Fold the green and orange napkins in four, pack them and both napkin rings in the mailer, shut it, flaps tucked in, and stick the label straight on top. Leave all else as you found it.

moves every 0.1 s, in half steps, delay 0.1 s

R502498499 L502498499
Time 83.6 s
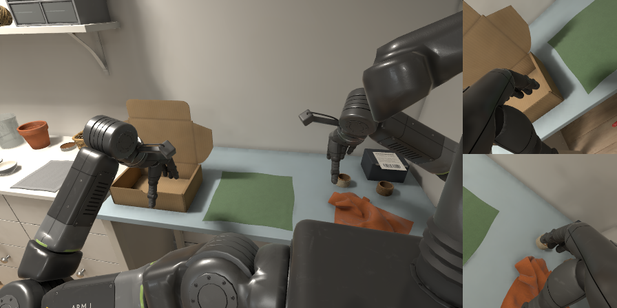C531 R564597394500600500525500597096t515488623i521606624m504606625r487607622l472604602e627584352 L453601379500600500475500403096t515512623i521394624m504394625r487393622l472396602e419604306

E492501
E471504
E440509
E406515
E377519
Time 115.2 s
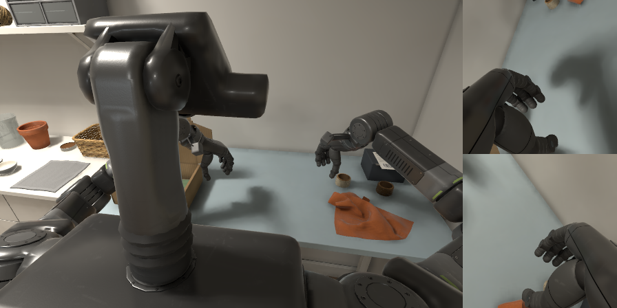C531 R571615419499600505473495596048t515515624i521579625m504578625r487579622l473581609e607588324 L491615413498600506418502443048t515485624i521421625m504422625r488421622l472420609e407606378

R513498515498496499500 L615500480497446497500
R513498515498494499500 L613498481497446497500e618474519
R513498515498494499500 L615498480497444497500e620460512
R513498515498496499500 L615498480496446495500e621450503
R511498516498496499500 L611498479496448495500e617436496
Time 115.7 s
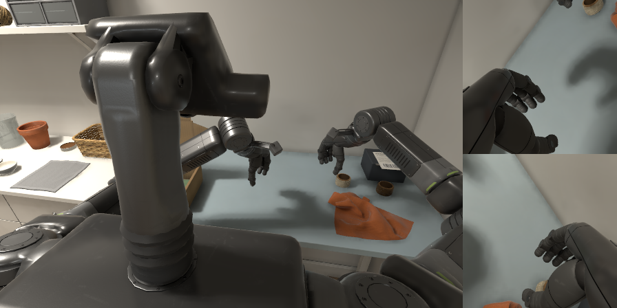C531 R575615423500600502469498595048t515515624i521579625m504578625r487579622l473581609e605587328 L522615408499600502454501411048t515485624i521421625m504422625r488421622l472420609e438598382

R508498514498494499500 L601500482497452497500e609426488
R507498510498496499500 L575498487499462496500e585436484
R504496507 L549496490499476496500e558454486
L521498494499488498500e529478492
R498498499500500500500
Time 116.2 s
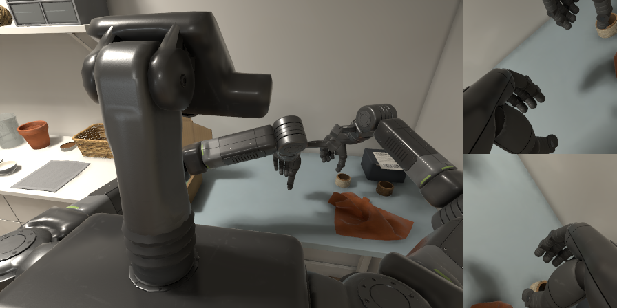C531 R577616426500600500466500594048t515515624i521579625m504578625r487579622l473581609e603587331 L540615406500600500482500402048t515485624i521421625m504422625r488421622l472420609e457584379

hold
L498496499
B500500499
B501502491
B503505476
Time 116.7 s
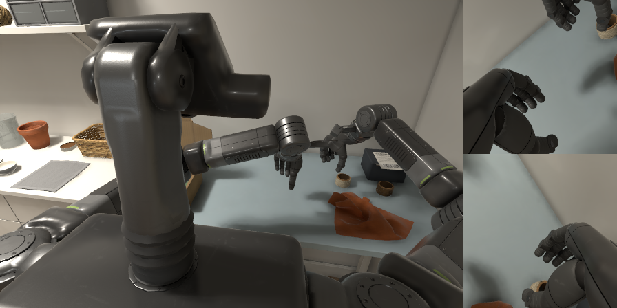C531 R577616426500600500466500594048t515515624i521579625m504578625r487579622l473581609e603587331 L540615405500600500482500402048t515485624i521421625m504422625r488421622l472420609e458584379

R498496499 B505508459
B506510445
B507512436
B508513430
B509513431
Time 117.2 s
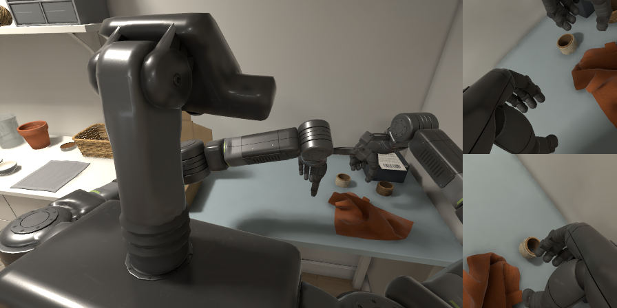C531 R598616410500600500484500599048t515515624i521579625m504578625r487579622l473581609e605587314 L558615396500600500465500406048t515485624i521421625m504422625r488421622l472420609e469584384

B508512435
B506510445
B505508458
B503505473
hold
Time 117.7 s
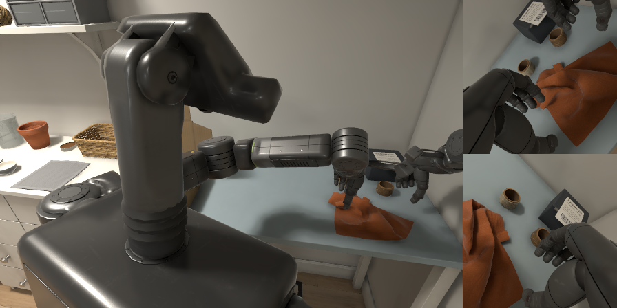C531 R617616387500600500505500600048t515515624i521579625m504578625r487579622l473581609e605587289 L576615382500600500446500416048t515485624i521421625m504422625r488421622l472420609e489584389

hold
hold
hold
R499512498 L497512500e498496501
R500530497 L497530500e497494505
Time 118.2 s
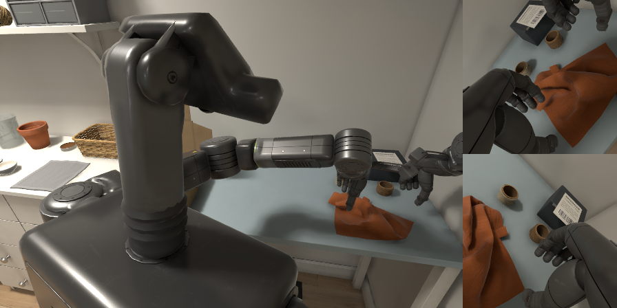C531 R617616387500600500505500600048t515515624i521579625m504578625r487579622l473581609e605587289 L576616382500600500446500416048t515485624i521421625m504422625r488421622l472420609e489584389

R502554496 L497554500e495496507
R503568495 L496572498e494502505
R503572495 L496574501500498500500e496514501
R503568495 L494568499e500528497
R500554497 L496556498
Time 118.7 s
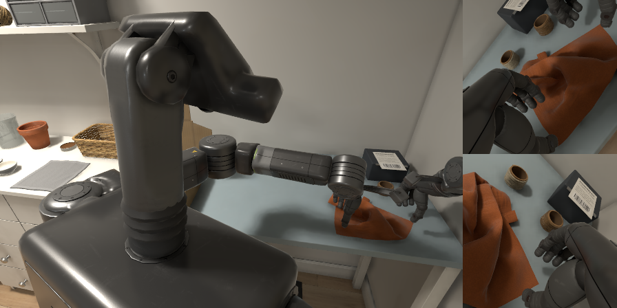C531 R619632386500600500505500600048t515515624i521579625m504578625r487579622l473581609e604593286 L576632382500600500447500416048t515485624i521421625m504422625r488421622l472420609e487584390

R499540498 L497540500
R497524500 L497526500
R497514500 L497516500
R497506500
L497508500
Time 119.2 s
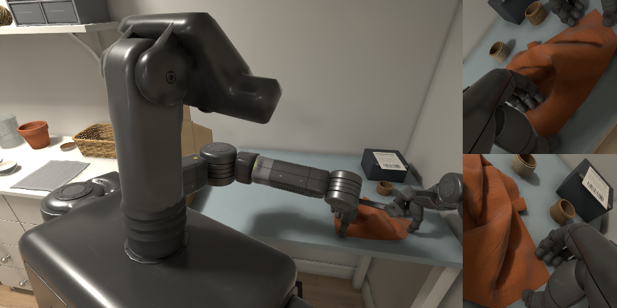C531 R619640386500600500505500600048t515515624i521579625m504578625r487579622l473581609e604597286 L575640382501600500446501416048t515484624i521421625m504422625r488421622l472420609e487590390

hold
hold
R499506498497498500500t500505500i500495500m500495500r500495500l500496500 L497506500498500501500t500494500i500505500m500505500r500505500l500505500
R499508498494498499500
Rr500495500 L497506500498500501500r500505500
R498508497t500504500i500495500m500495500r500495500l500496500 Lt500495500i500504501m500504501r500506500l500505500
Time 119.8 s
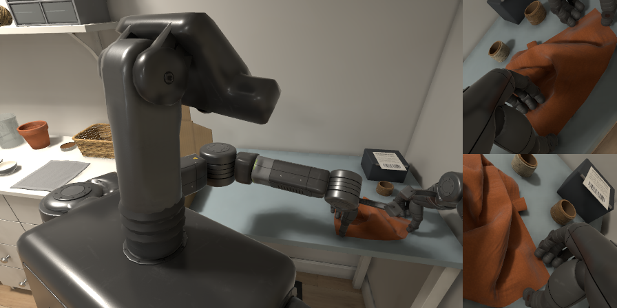C531 R619640386500600499504501600042t515519624i521577625m504574625r487575622l473578609e603597287 L576640382500600499446500416042t515483625i521425625m504426625r488426622l472424609e487590390

Rt500503500r500495500l500496500 Lt500495500m500504501r500506500l500505500
Rt500503500i500495500m500495500r500495500l500496500 Lt500495500i500504500m500504500r500506500l500505500
Rt500503500i500495500m500495500r500495500l500496500 Lt500495500i500506500m500505500r500506500l501505500
Rt500503500m500495500r500495500l500496500 Lt500495500i500507500m500505500r500506500l501505500
Rt500504500i500495500m500495500r500495500l500496500 Lt500495500m500505500r500506500l500505500
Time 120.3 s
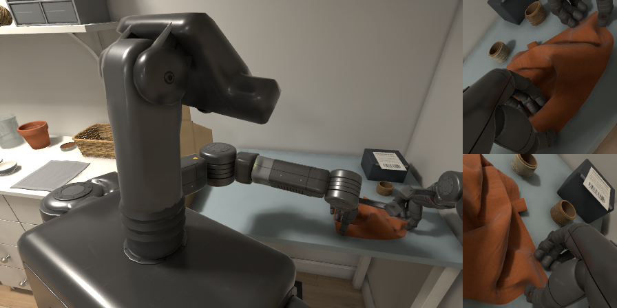C531 R619640386500600499504501600033t515523624i521574625m504568625r487568622l472572609e603597287 L576640382501600500446500416031t515477625i521429626m504432625r488434622l472431609e487590390

Ri500495500m500495500r500495500l500495500 Lt500494500i500506500m500505500r500506500l500505500
Rt500504500i500494500m500495500r500495500l500495500 Lt500494500i500507500m500505500r500506500l500505500
Rt500504500m500495500r500495500l500494500 Lt500494500i500507500m500505500r500506500l500506500
Rt500504500i500494500m500495500r500495500l500494500 Lt500494500i500507500m500505500r500506500l500505500
Rt500504500i500493499m500495500r500495500l500494500 Lt500494500i500508500m500505500r500506499l500506500
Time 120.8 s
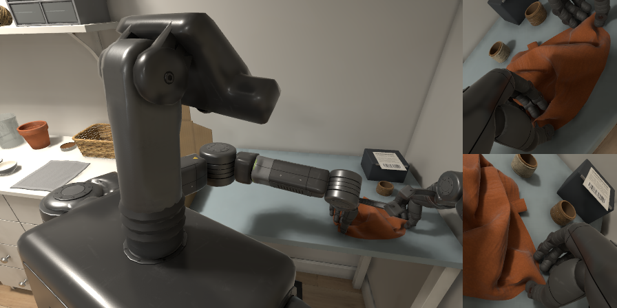C531 R619640386500600499504501600023t515528624i521572626m504560625r487560622l472564610e603597287 L576640382501600500446500416016t515468625i521436626m504439625r488444622l472439609e487590390

Rt500504500m500495500r500494500l500494500 Lt500494499i500508499m500505500r500506499l500506500
Rt500504500i500493500m500495500r500494500l500494500 Lt500494500i500502499m500505500r500506500l500506500
Rt500504500m500495500r500494500l500494500 Lt499494500m500506500l500506500
Rt500504500i500496500m500495500r500494500l500494500 Lm500505500r500503500l500506500
Rt500504500i500494500m500495500r500495500l501494500 Lt500493499m500506499
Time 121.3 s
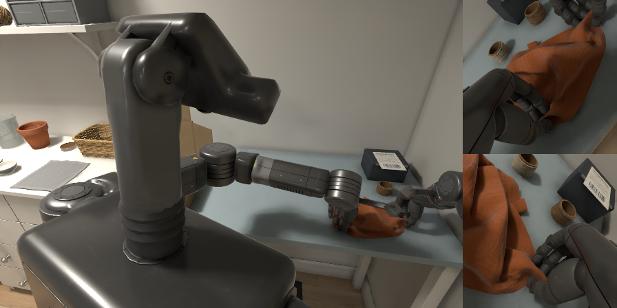C531 R619640386500600499504501600011t515533624i521565626m504553625r487552622l472556610e603597287 L576640382500600499446500416003t515462625i521441625m504446626r488451622l472447610e487590390

R499508496t500504500i500493500m500495500l501495500 Lt500492499m500506499
R499500496t500505500 L497502500
R499492496498502501500t500505500i500493499 L496492501t500493498i499502500m501502499r500498500l501497500
R495470497502504499500t500505500i500493500 L494470502503500500500t500488496i499505499m501503498r500499500l501498500
R490442497504508499500t500506500i500494500 L489446506503502498500t500484493i499508497m501505497
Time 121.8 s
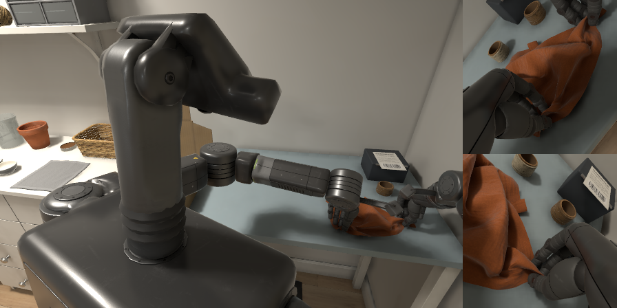C531 R619639386500600499505502600000t515538625i521557626m504548626r487547622l473549610e604596286 L576639382500600499446499416000t517457625i521441625m504449626r488452622l472450609e487589390

R484420500504514499500t500508499i500493499 L485424510503506498500e491458515
R480412501503520500500t500505499i500493498 L480414513502508499500t500485494e486436518
R478406502503524500500t500510497i500493498m500495498 L480408516502508499500i500507498e479424519
R477406500503526500500t501516495i499491497m501493497 L481406518503510498500e478436517
R477406500504528499500t501520493i499490496m501492496 L479404519504510499500e478448515
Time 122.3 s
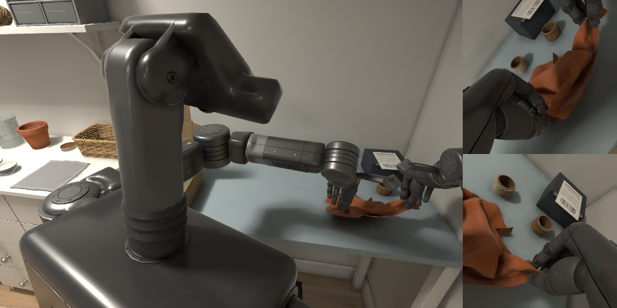C531 R615618386500600502521498598000t515538626i522553626m503550627r487547622l473549610e605588286 L572618385501600502442502419000t517456624i521442625m504449626r488452622l473449610e482573395

R477408500504528499500m501493496 L476408519503508500500e480456510
R474406503504528499500i499490496 L476406521504510499500e477456510
R468412502503528500500 L473412527503510498500e470458514
R458424505503532500500 L462424535503512498500
R449434507504536499500 L453434544503512498500
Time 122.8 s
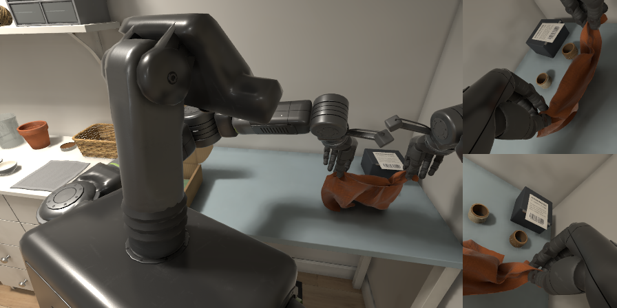C531 R610597386501600506543494590000t516540625i522553626m503548626r487547622l473549610e605580289 L567597391502600505435505424000t517456624i521442625m504449626r488452622l473449610e476564398

R439442507504540499500 L445444553504512499500
R437448507504542499500e483462544 L442450556504514499500
R435450505504542499500 L439452558506514498500e435500528
R435450505504540499500 L439450558505514496500
R435454505506540501500e467456559 L441452557505514496500
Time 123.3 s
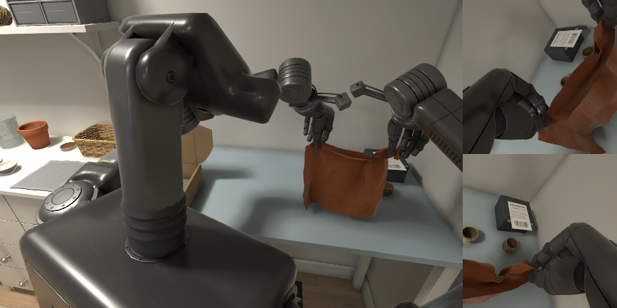C531 R594580389505599509575490566000t517540625i522553626m503548626r487547622l473549610e600568303 L552580406505599509426510434000t517456624i521442625m504449626r488452622l473449610e457560407

R439458507506538501500e468446546 L445456553504512499500
R455466505504528499500e472450532 L459466538504510499500
R470476501502518499500e479464522 L473476524
R486488498500510500500 L486488511
L495496504500502500500
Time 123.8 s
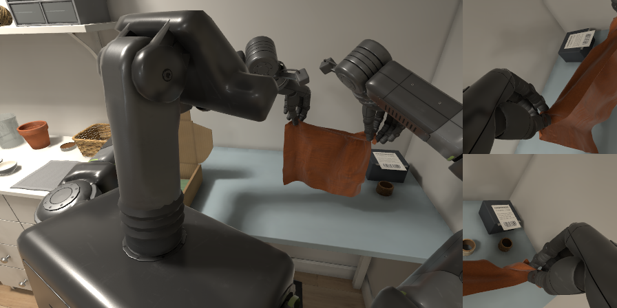C531 R582572390508599512588487545000t517540625i522553626m503548626r487547622l473549610e594558311 L541572417508599511421513440000t517456624i521442625m504449626r488452622l473449610e447559409

hold
hold
hold
hold
R499498498
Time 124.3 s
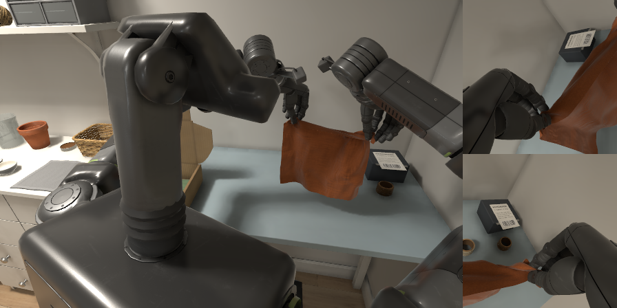C531 R582572390508599511589488543000t517540625i522553626m503548626r487547622l473549610e593558311 L541572417508599511420513441000t517456624i521442625m504449626r488452622l473449610e446560409

hold
hold
B500499504
B499496516
L499498498 B497493532
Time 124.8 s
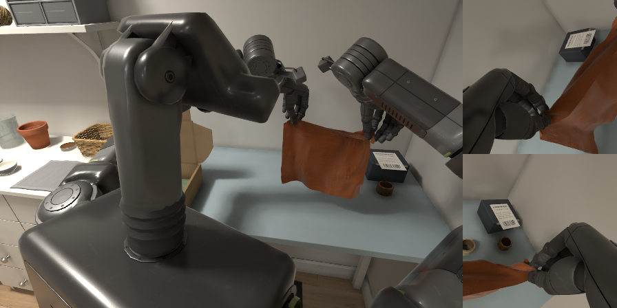C531 R582572390508599511589488544000t517540625i522553626m503548626r487547622l473549610e593558312 L541572418508599511420513441000t517456624i521442625m504449626r488452622l473449610e446560409

B496489548
B495486560
B495485567
B495484569
B495485566
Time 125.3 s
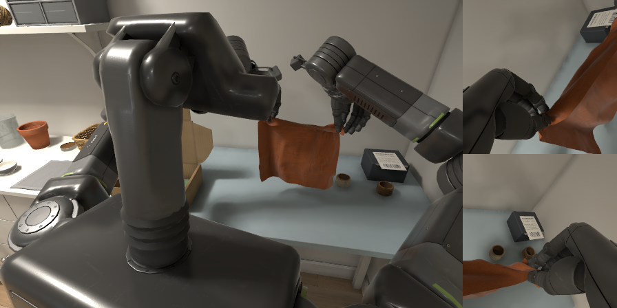C531 R563572405506599513578488561000t516540625i522553626m503548626r487547622l473549610e590558333 L518572424505599513434513426000t517456624i521442625m504449626r488452622l473449610e425560394

B496487559
B497490547
B498492533
B498496516
hold
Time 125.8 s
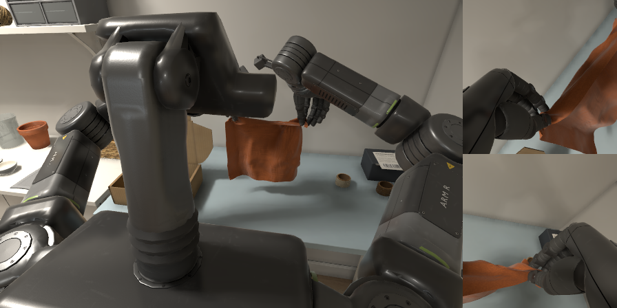C531 R546572416503599513566488574000t516540625i522553626m503548626r487547622l473549610e586558347 L498572426503599513448513415000t517456624i521442625m504449626r488452622l473449610e413560382

hold
hold
hold
hold
hold
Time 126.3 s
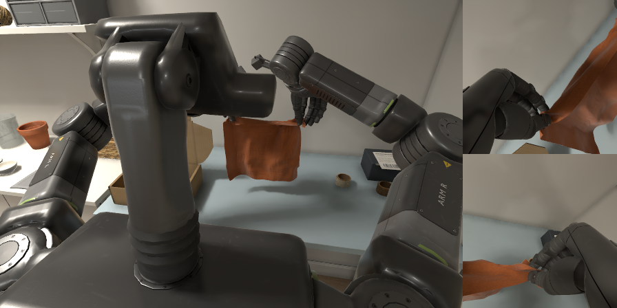C531 R546572415503599513566488574000t516540625i522553626m503548626r487547622l473549610e586558347 L497572425503599513448513415000t517456624i521442625m504449626r488452622l473449610e413560382

hold
hold
hold
hold
hold
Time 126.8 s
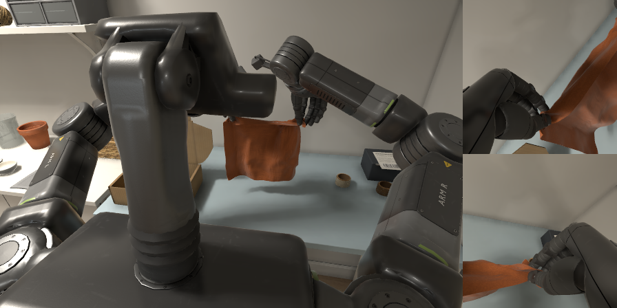C531 R546572415503599514566488574000t516540625i522553626m503548626r487547622l473549610e586558347 L498572425503599513448513415000t517456624i521442625m504449626r488452622l473449610e413560382

hold
hold
hold
hold
R501500510504500499500e503492495 L501500510504500499500
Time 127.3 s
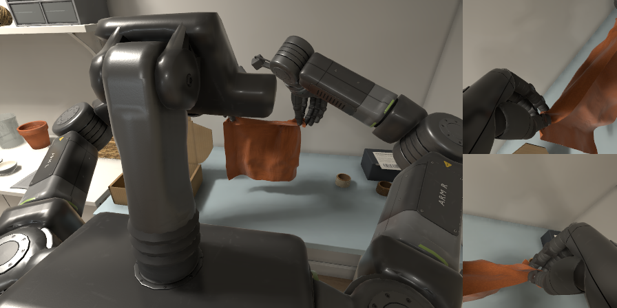C531 R546572415503599513566488574000t516540625i522553626m503548626r487547622l473549610e586558347 L498572425503599513448513415000t517456624i521442625m504449626r488452622l473449610e413560382

R505504526508500498500e501488496 L503504526508500498500
R512508549514500498500e500500500 L508510550514500498500
R518512568518500497500e494512508 L511514568518500497500
R518514578522500496500e493518510 L512514578522500496500
R520516582524500495500 L511516582524500495500
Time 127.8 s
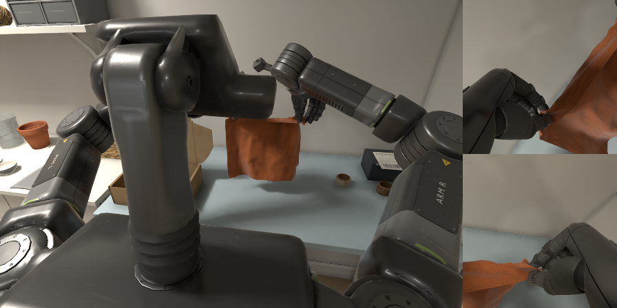C531 R548574425505597522566480573000t516540625i522553626m503548626r487547622l473549610e586557347 L499574436505597522449521417000t517456624i521442625m504449626r488452622l473449610e414562383

R519520580524500495500 L511520580524498495500
R517522572524498495500 L509524574524498495500
R512536549518498497500 L506536550518500497500
R506548519510500499500 L502548520510500497500
R500562487502502499500e515530496 L494562487502500499500e481534499
